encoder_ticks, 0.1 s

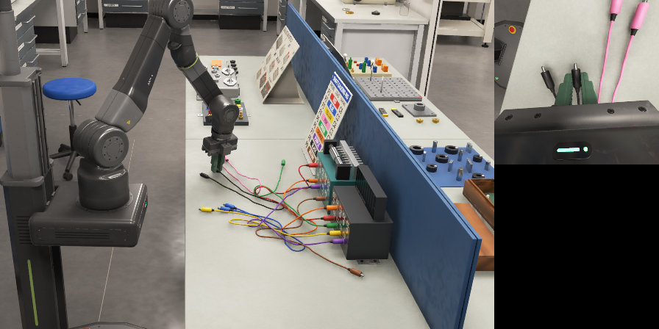R joints -45 43 99 18 37 -95, 383 290 885, -10 16 -98, 82 57 0, 12. Torso joints 507. Base. Camera 420 -1662 1786, 3 91 -41, 100 -2 3
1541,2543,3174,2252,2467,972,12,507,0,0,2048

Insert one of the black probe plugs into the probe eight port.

1570,2501,3166,2234,2503,1056,0,507,0,0,2048
